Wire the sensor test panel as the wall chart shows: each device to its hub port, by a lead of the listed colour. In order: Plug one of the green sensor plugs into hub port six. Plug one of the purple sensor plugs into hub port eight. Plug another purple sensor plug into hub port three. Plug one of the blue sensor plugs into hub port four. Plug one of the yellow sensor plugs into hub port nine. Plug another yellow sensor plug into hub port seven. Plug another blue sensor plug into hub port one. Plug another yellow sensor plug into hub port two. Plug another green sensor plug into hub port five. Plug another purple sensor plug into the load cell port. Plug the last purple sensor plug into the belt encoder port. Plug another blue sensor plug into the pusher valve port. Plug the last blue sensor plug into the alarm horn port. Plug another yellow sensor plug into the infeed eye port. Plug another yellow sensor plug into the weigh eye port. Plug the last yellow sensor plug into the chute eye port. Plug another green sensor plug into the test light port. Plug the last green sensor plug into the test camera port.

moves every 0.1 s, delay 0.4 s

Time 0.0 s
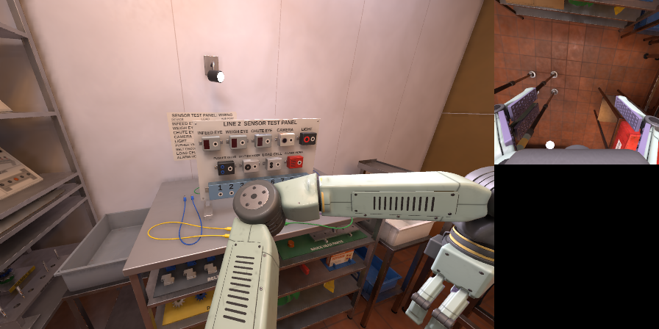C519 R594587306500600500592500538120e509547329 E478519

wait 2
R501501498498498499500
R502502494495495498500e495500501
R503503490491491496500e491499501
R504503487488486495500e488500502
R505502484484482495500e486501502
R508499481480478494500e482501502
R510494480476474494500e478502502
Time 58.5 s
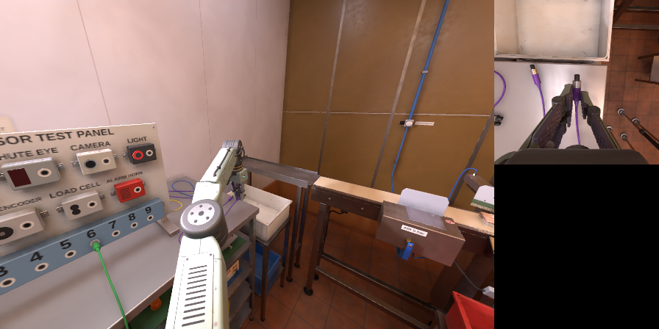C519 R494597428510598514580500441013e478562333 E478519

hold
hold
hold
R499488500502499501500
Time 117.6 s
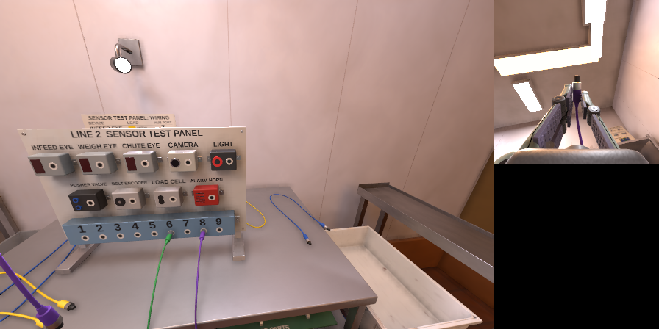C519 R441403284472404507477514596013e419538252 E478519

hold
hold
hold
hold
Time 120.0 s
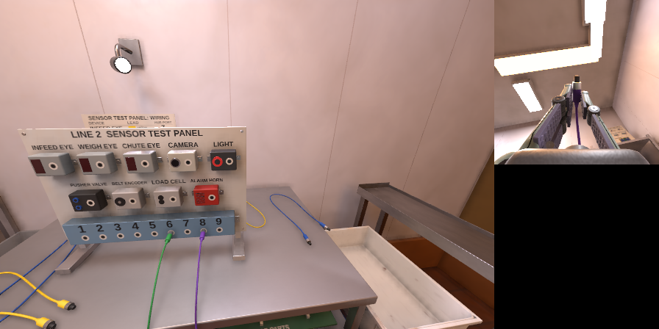C519 R441403284472404507477514596013e419538252 E478519

hold
hold
hold
hold
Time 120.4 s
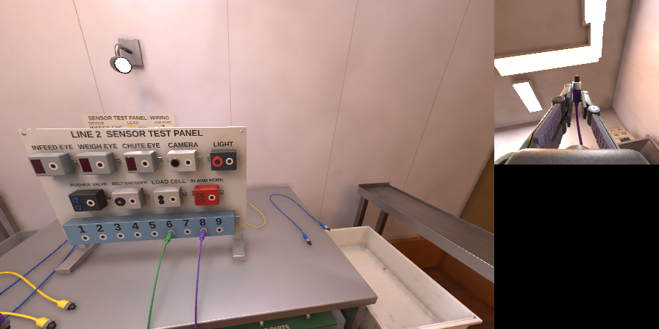C519 R441403284472404507477514596013e419538252 E478519

hold
hold
hold
hold
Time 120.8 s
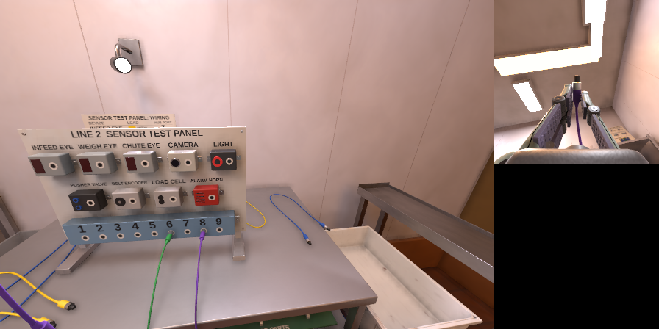C519 R441403284472404507477514596013e419538252 E478519

hold
hold
hold
hold
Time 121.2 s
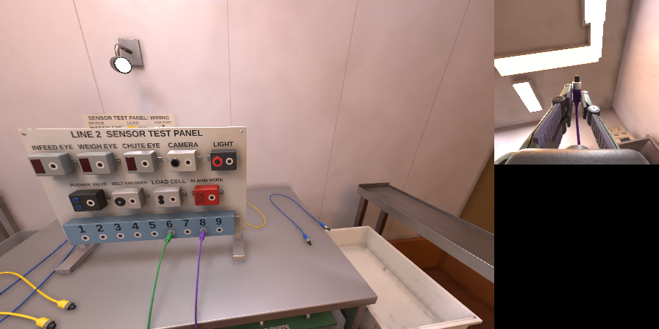C519 R441403284472404507477514596013e419538252 E478519

hold
hold
hold
hold
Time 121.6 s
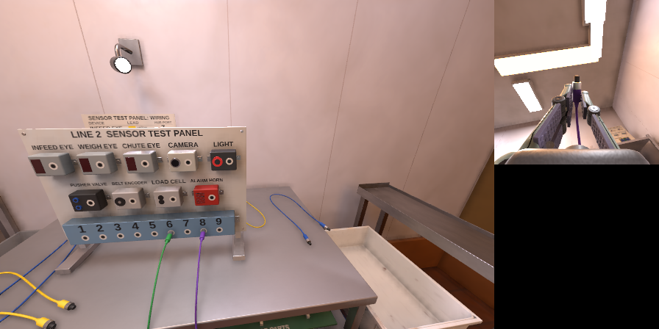C519 R441403284472404507477514596013e419538252 E478519

hold
hold
hold
hold
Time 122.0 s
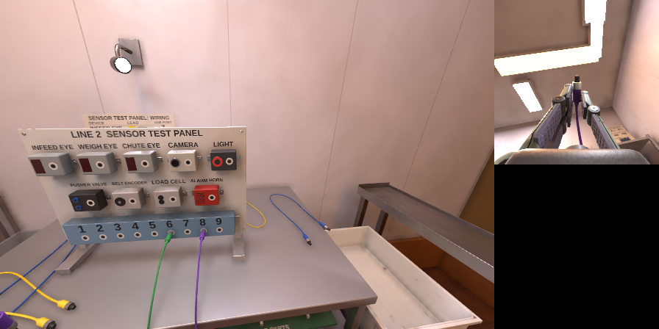C519 R441403284472404507477514596013e419538252 E478519

hold
hold
hold
hold
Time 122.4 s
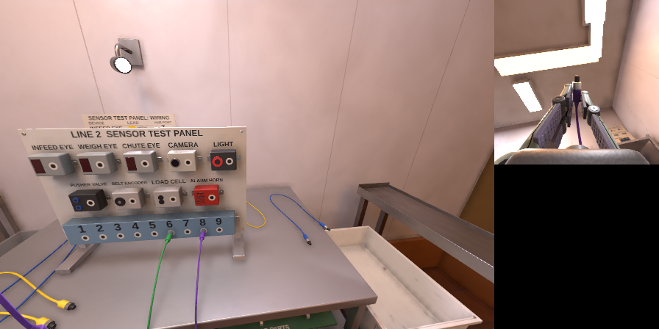C519 R441403284472404507477514596013e419538252 E478519

hold
hold
hold
hold
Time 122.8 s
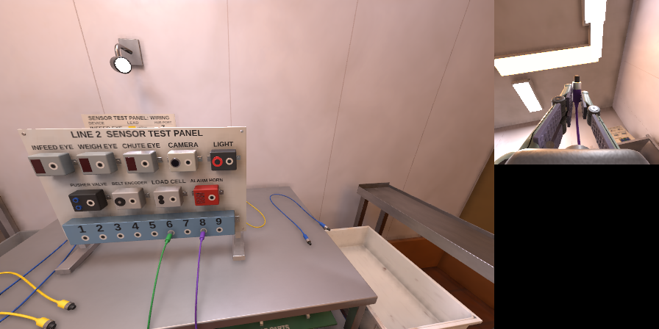C519 R441403284472404507477514596013e419538252 E478519

hold
hold
hold
hold
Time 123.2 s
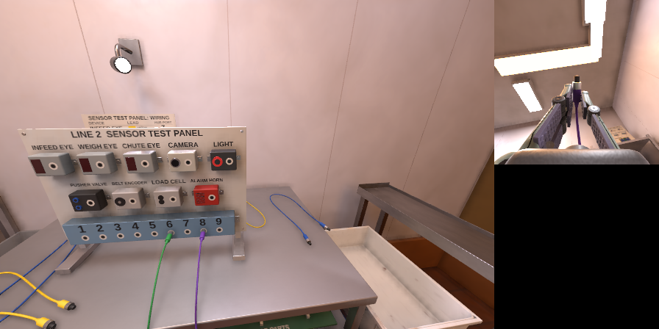C519 R441403284472404507477514596013e419538252 E478519

hold
hold
hold
hold
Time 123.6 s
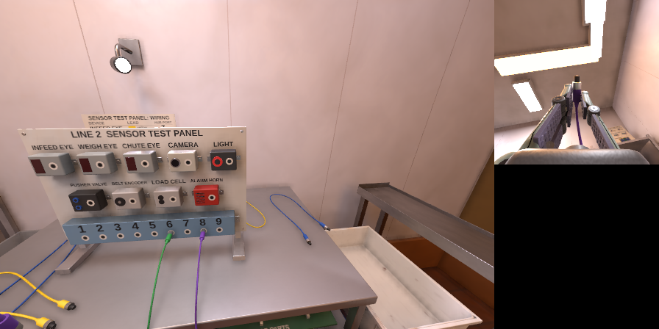C519 R441403284472404507477514596013e419538252 E478519

hold
hold
hold
hold
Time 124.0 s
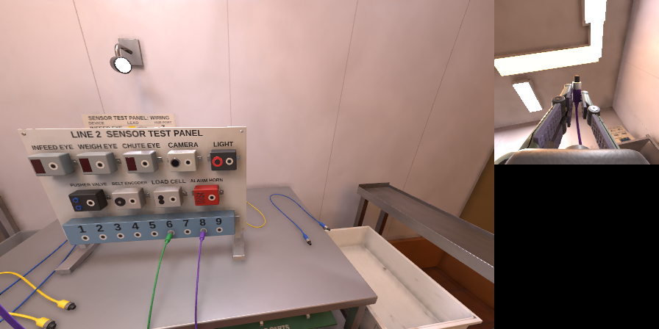C519 R441403284472404507477514596013e419538252 E478519

hold
hold
hold
hold
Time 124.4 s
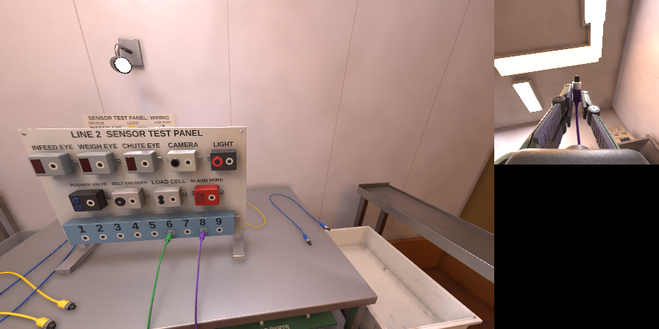C519 R441403284472404507477514596013e419538252 E478519

hold
hold
hold
hold
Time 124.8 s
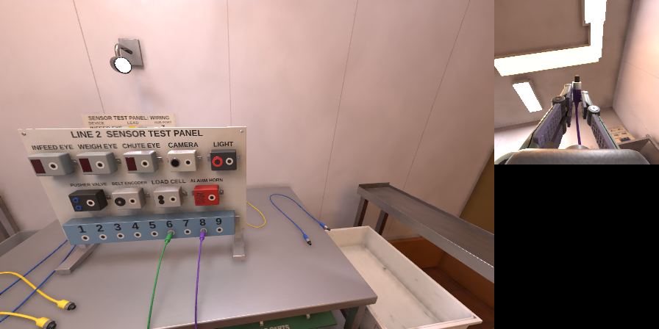C519 R441403284472404507477514596013e419538252 E478519

hold
hold
hold
hold
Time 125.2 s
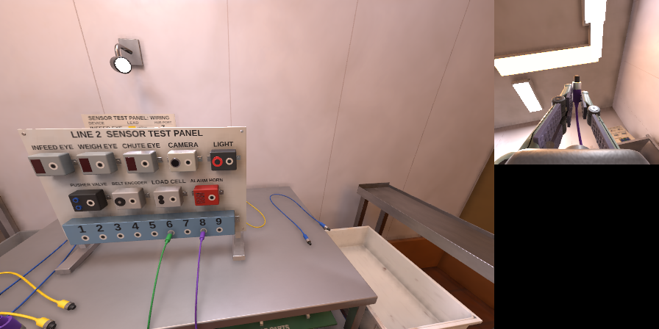C519 R441403284472404507477514596013e419538252 E478519

hold
hold
hold
hold
